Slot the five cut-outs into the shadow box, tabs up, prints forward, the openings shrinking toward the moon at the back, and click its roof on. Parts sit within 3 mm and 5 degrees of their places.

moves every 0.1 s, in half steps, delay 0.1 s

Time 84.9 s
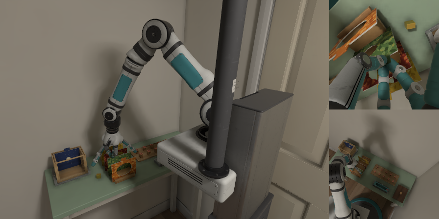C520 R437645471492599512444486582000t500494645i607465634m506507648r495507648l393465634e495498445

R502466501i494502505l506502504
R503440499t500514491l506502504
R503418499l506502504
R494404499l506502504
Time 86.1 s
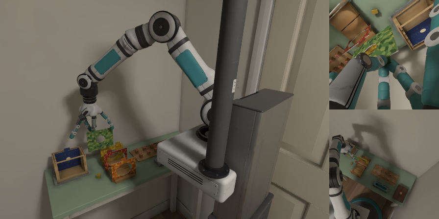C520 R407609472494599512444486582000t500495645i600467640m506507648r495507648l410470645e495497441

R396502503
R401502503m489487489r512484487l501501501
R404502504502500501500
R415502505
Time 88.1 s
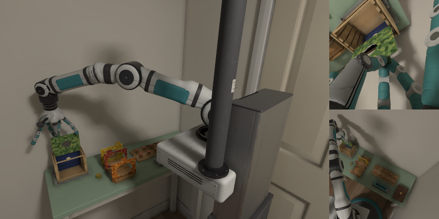C520 R367620473494599514443485581000t500495645i600467640m506507648r495507648l411471645e469536443

R503566499
R503570499
R504568500
R504560500t501514491m489488491r513483486
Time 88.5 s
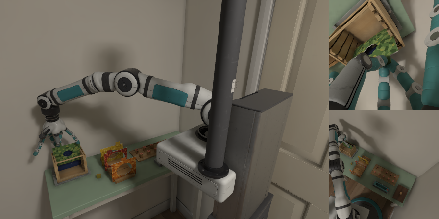C520 R367636473494599514443485581000t500495645i600467640m506507648r495507648l411471645e467544443

R504546502
R504528502500500500500
R504514500
R503504499
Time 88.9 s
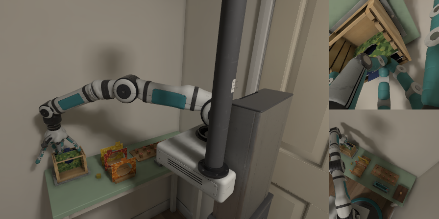C520 R367644473494599514443485581000t500495645i600467640m506507648r495507648l411471645e466550443

hold
Rt501514491
Rt501514491
R504500500t501509494m493492494r509488491
Rt500502499m498498499r502497498
Rt500499500m500501500r500501500
Rm500501500
R504500500t500499499m501500499r500500499
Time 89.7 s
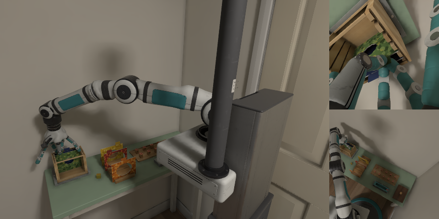C520 R367644473494599514443485581003t500493646i600467640m507509649r494508648l411471645e466550443

Rm500500499r500500499
Rt500496500m502502499r498502499
Rt500492501i505498496m502504499r497504499l490497495
Rt500491501m501503499r498503499l487496492
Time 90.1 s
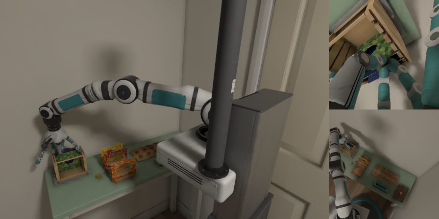C520 R367644473494599514443485581006t500491645i600467640m508509648r493509647l411471645e466550443

Rt500496501i510497492l483494489
R504492500l485495489
R504476500i507498494l489496491
R510460502l494498494
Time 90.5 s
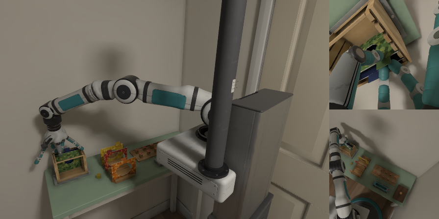C520 R367643473494599514443485581014t500485646i607465634m509512647r491512647l392465634e466548443

R533448514i504499496l497499497
R558448527i507498494l498499498
R581464535
R595484541l496499496
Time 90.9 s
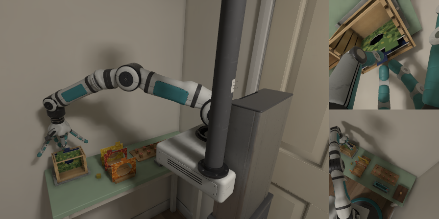C520 R376633477494599514443485581014t500485646i609464633m509512647r491512647l391464633e473529445

R600494545497500501500i503499497
R598496545
R599498543
R599498543500500500500
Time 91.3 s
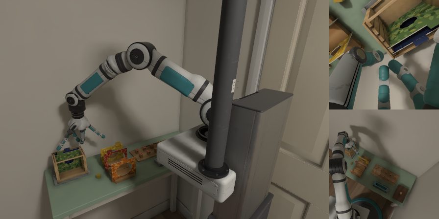C520 R397632487493599513443485581014t500485646i612464630m509512647r491512647l390465632e484512450

R598498545
R598498545
R597502544498502499500
R593504542497500501500
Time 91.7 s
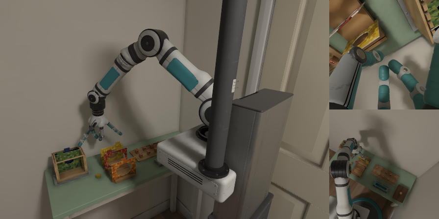C520 R419632497492599513443485581014t500485646i611464631m509512647r491512647l390465632e494503455

R580510537
R562516527
R539522517
R520518509
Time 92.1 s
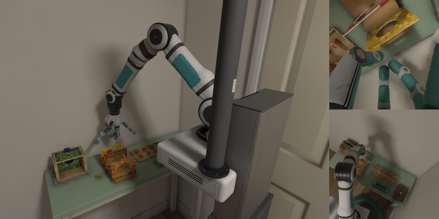C520 R434636504491599512443485581014t500485646i611464631m509512647r491512647l390465632e499500459

R510510502
hold
hold
R500510500500502500500
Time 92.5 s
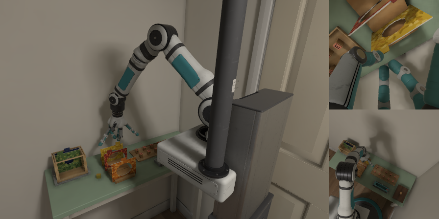C520 R436638504492599512443485581014t500485646i611464631m509512647r491512647l390465632e499501459

R499522502
R499526502502502501500
R502522501t500501501m498498500r501499500
R503516499t500504501m496495500r503496500
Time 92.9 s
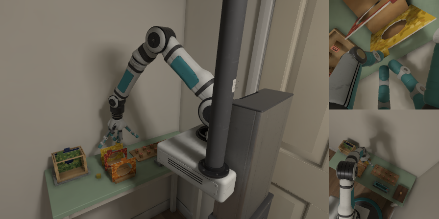C520 R435643505492599513445485582014t500485646i611464631m509512647r491512647l390465632e496504461

R503508499t500505500
Rt500506500m496495500r503496500
Rt500506499m495493501r504495499
Rt500505500r505495502
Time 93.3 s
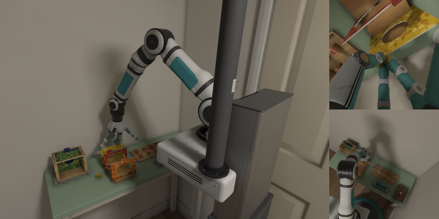C520 R435645504492599513445485582004t500491647i611464631m506508648r493508647l390465632e496505461

Rt500501499m496495499r505494501
Rt500507495i500500499m493492492r506494494l498499498
Rt500513491i497501502m489487488r509490488l501500501
Rt500518487i494502505m487485485r511488485l504501503
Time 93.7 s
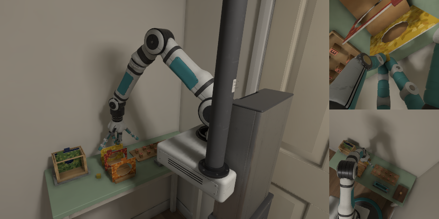C520 R435645504492599513445485582000t500492647i610464632m506505650r494506649l391465633e496505461

Rt500516489i494502505m488485487l506502505
Ri496501503m488483489r511487489l506502505
R504484502t500514491i498501502l506502505
R504466502
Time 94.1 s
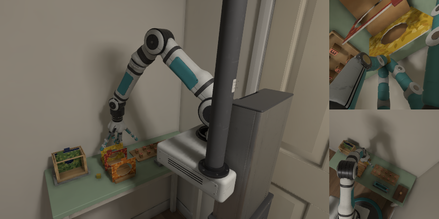C520 R435644504492599513445485582000t500494645i601467639m505506649r494507647l396466637e496504461

R503440499
R501420498
R493406495i499500500m487483487
R484400491
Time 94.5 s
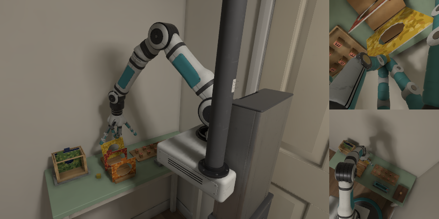C520 R435630504492599513445485582000t500494645i601467640m505505650r494506647l400467640e503496456

R466406483i498501501
R446420473497500501500i495502503
R429444463
R417466455i495502503
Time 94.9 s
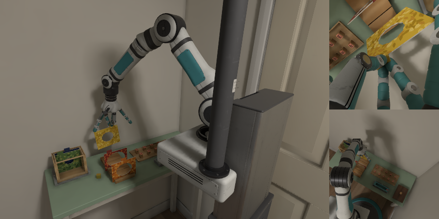C520 R425611499491599512445485582000t500494645i597469641m505505649r494506647l400468640e504493450

R411488453499498502500
R410498452498498504500i497501501m487482487
R410504452
R413504454i497500501r511488490
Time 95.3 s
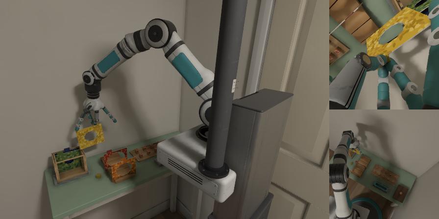C520 R404609489490599511444485582000t500494646i593470644m505505650r494506647l400468640e493501448

R424504459498500504500i497501501
R438502467
R456500477
R472500484
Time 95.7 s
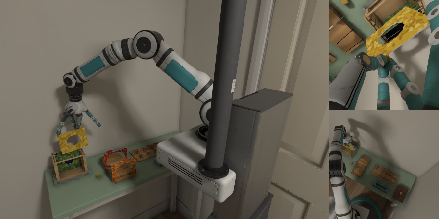C520 R388610481489599511444485582000t500494646i589471645m505505650r494506647l400468640e484510446

R488498493
hold
hold
hold
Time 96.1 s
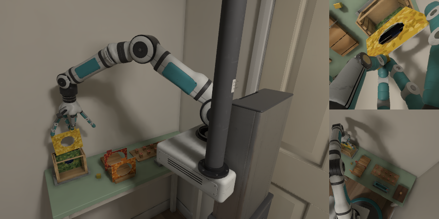C520 R385611479489599511444485582000t500494646i589471645m505505650r494506647l400468640e483511445

R504502500500502511500m487481486
R503504499500504520500
R504506500500504515500
R504510500
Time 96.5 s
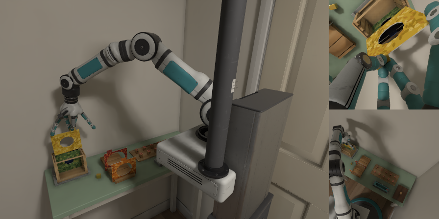C520 R385612479481598511447480583000t500494646i589471645m505505650r494506647l400468640e486507445

R502516501
R502520501
R503526499
R504536500
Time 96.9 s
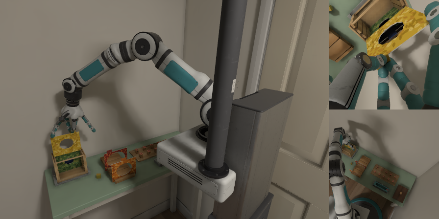C520 R384616479480597511448480583000t500494646i589471645m505505650r494506647l400468640e485509446

R504552500
R502562501
R503570499
R503570499t499515491m487481485r511489491
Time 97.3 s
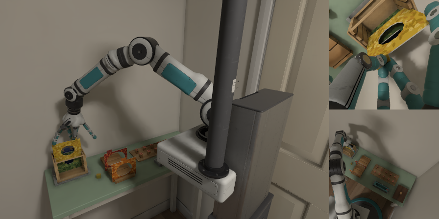C520 R384629479480597511448480583000t500494646i589471645m505505650r494506647l400468640e480516447

R504562500
R504550500
R504532500
R503516499
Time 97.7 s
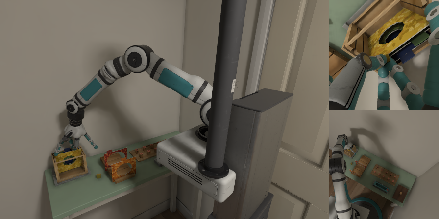C520 R385642479480597511448480583000t500494646i589471645m505505649r494506647l400468640e477522448

R502504501
hold
R504500500
hold
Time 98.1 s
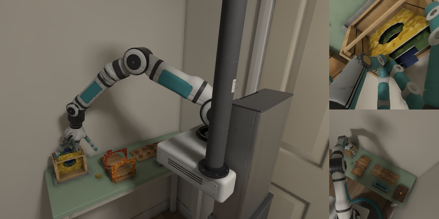C520 R385643479480597511448480583000t500494646i589471645m505506650r494507647l400468640e477522448

Rt499511493m489485489r508492493
Rt500504498m496495497r503497498
Rt500499500m500500499r499500500
Rm501501498
Rt500499500r500500499
R502498501t500499499m501501498r500501499
Rt500497500i502499499m502502499r499502500l499500499
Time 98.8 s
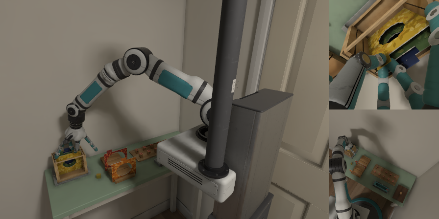C520 R385644479480597511448480583004t500491646i589471645m507508648r493508647l400468640e477522448

Rt500493500i509497495m503505499r498504500l495498496
Ri513496493m502504499r499503500l493498494
Rt500497500i517494489m501503499l491497493
R503494499i514495490l492497493
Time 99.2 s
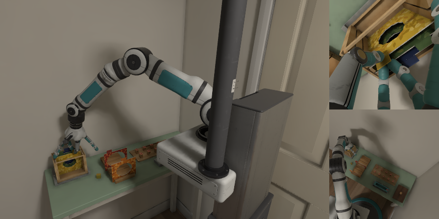C520 R385643479480597511448480583013t500485646i601467639m509511647r491511647l394466635e477522448

R504482500i510497492l494498494
R507468499i507498494l497499497
R526452496l496499496
R548448490501500498500l496499496
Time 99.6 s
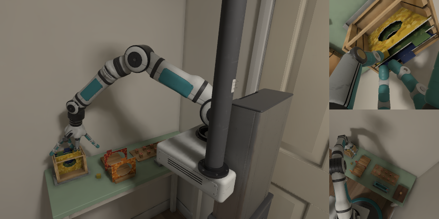C520 R387637479480597511448480583013t500486646i611464630m509512647r491511647l391464632e480517447

R572460485500500496500
R591480481500498496500
R598490479501498494500
R600496480501500494500
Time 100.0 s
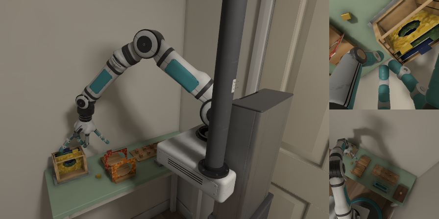C520 R405632475483598511447481582013t500486646i612464629m509512647r491511647l391465632e490503444

R600498480501500494500
R600498480501500494500
R599498477501498494500
R598500479501498494500
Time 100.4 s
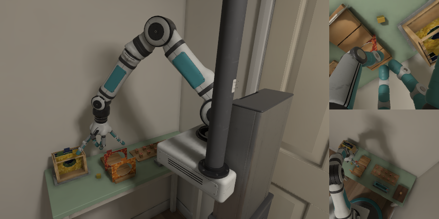C520 R427632470486598512445483582013t500486646i612464629m509512647r491511647l391465633e500494442

R598502479501500494500
R594506479501500494500
R580512482
R562516488500500496500
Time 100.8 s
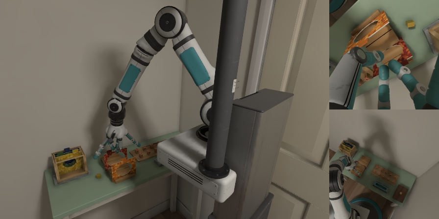C520 R447634465490599512444484582013t500486646i612464629m509512647r491511647l391465633e508488440

R541520491
R521518496
R510512498
R504502500
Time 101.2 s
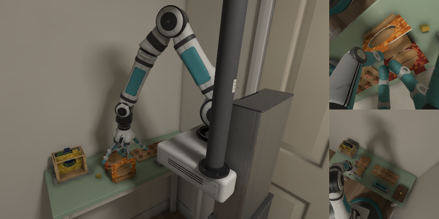C520 R452638464491599512444485582013t500486646i612464629m509512647r491511647l391465633e507488440

hold
hold
R500512500
R497526501500498500500
R497528501
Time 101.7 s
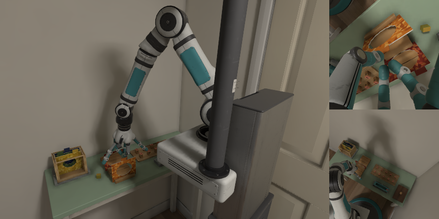C520 R452640464492599512444485582013t500486646i612464629m509512647r491511647l391465633e505490441

R503524499t500501500m499499500r502498499
R504516500t500504500m497496500r504495499
R504506500
Rt500504500m496496500r503496500
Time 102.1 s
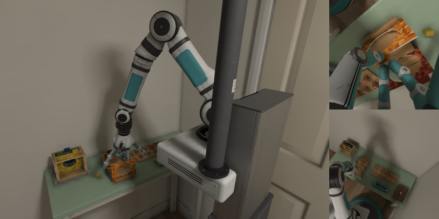C520 R452645464492599512443485581008t500488646i612464629m508510647r493509647l391465633e502492442

R503500499t500504500m496496499r504495501
Rt500504500m495495501r505495502
Rm495494501
Rt500505496i499500501m495494495r506494493l497499498
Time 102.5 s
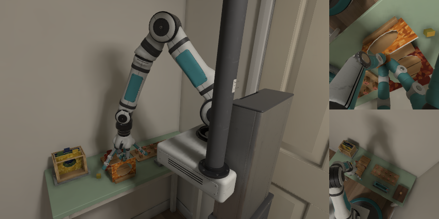C520 R452645464492599512443485581002t500492647i612464629m507508649r494507651l391465633e502492442

Rt500511492i497501503m491490489r510489488l501500500
Rt500516488i494502505m488487485r512486484l504501503
Rt500515490i494502505m489488488r512487487l506502505
R502496501i494502505m489487489r512485488l506502505
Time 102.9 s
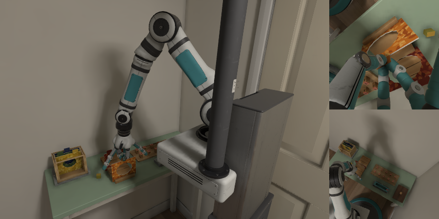C520 R452645464492599512443485581000t500494644i608465633m506506647r494506648l392465634e501492442

R502484501t500513492i494502505l506502505
R504470500i494502504m489486489l506502504
R504450500i494502504l506502504
R502428501i494502504l505502503
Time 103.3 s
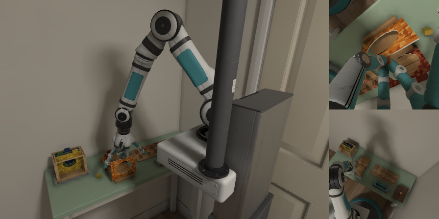C520 R452641464492599512443485581000t500494645i601467638m506506647r494506648l400467639e506489440

R497412501i493502504l506502503
R488406502
R471408503i493502504l505502503
R453416504i494502503l505502503
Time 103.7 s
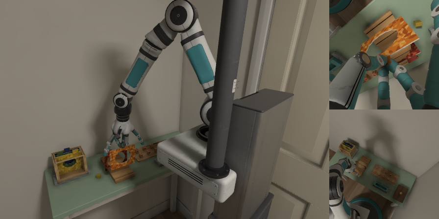C520 R449621465491599512443485581000t500494645i594469642m506506647r494506648l406470643e519482436

R432436506
R419456506
R409476509
R405492509
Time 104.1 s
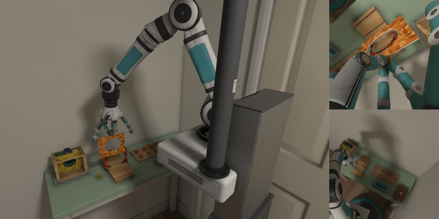C520 R433609466492599512443485581000t500494645i589471645m506506647r494506648l410471645e513484436

R403500508
R404502506
R405502507
R405502507
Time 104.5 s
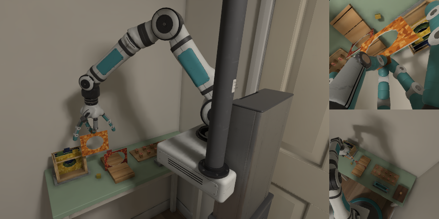C520 R411609468492599512443486581000t500494645i589471645m506506647r494506648l410471645e498494439

R407504508
R410504507
R421502505
R437500505
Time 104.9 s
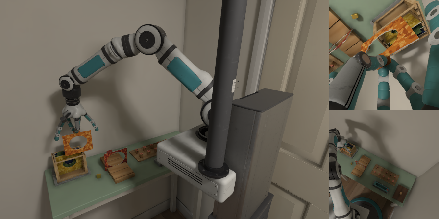C520 R390610469492599512443486581000t500494645i589471645m506506647r494506648l410471645e485508441

R457498503
R473498502
R487498501
Rm488486488r512486488
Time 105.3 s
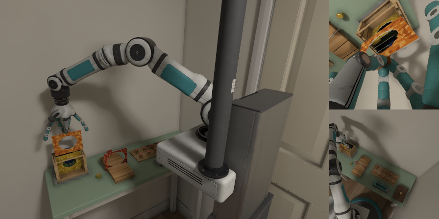C520 R380611470492599512443486581000t500494645i589471645m506506647r494506648l410471645e480514441

hold
hold
R504506502504500502500
R502516501506500502500
R503522499
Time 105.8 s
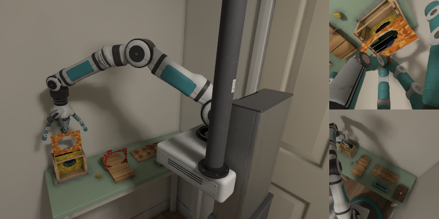C520 R380612470491599514443484581000t500494645i589471645m506506647r495506648l410471645e479515441

R503522499
R502526501
R504536502
R504550502
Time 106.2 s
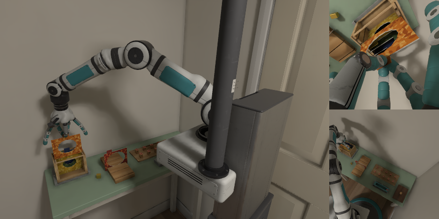C520 R380618470491599514444483581000t500494645i589471645m506506647r495506648l410471645e478517441

R503562499
R504570500
R504570500
R503562499
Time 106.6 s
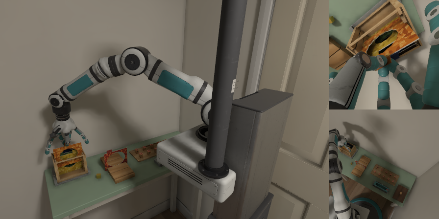C520 R380633470491599514444483581000t500494645i589471645m506506647r495506648l410471645e474524442

R503550499
R503532499
R504516500
R504506500
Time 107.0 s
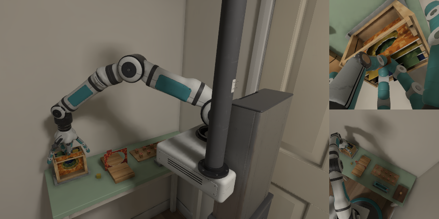C520 R380643470491599514444483581000t500494645i589471645m506506647r495506648l410471645e472529442

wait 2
Rt500506496m493493494r506493494
Rt500499500m500499500r500499500
R502496501m501500500r500501500
Rt500499500m501500500
Rm500500499r500500499
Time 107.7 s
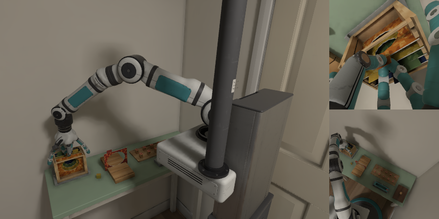C520 R380644470491599514444483581003t500492645i589471645m507508648r493508649l410471645e472529442

Rt500499500m500501499r500501499
Rt500495500i502500499m502504499r498503499l499499499
Rt500492501i511496494r497504499l488496493
Ri516495491m501503500r498503499l484495490
Rt500497501l484495489
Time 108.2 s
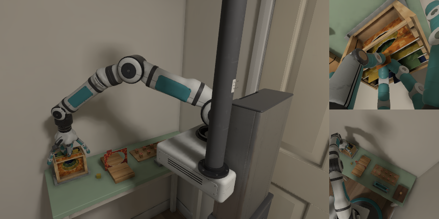C520 R380644470491599514444483581011t500487645i595469642m509511647r491510647l405469642e472529442

R504488500t500500501i512496491r500501500l488496491
R504474500i509497492l491497493
R516458503l494498495
R540448509
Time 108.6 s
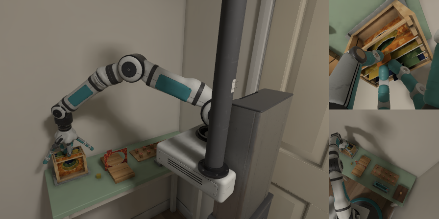C520 R380640470491599514444483581013t500485647i609465632m509512647r491512647l389464631e474525442

R567452516i502499498
R591470522498502499500l498499498
R601486524
R603496525498500499500
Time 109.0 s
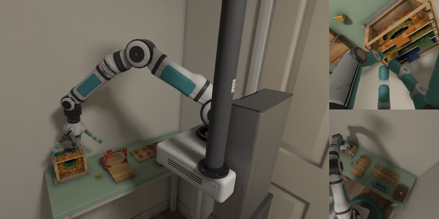C520 R396632474491599514444483581013t500485647i612463629m509512647r491512647l389464631e484509444

R603500525l499500499
R603502525499500497500
R593506521
R579514519498500499500l499499499
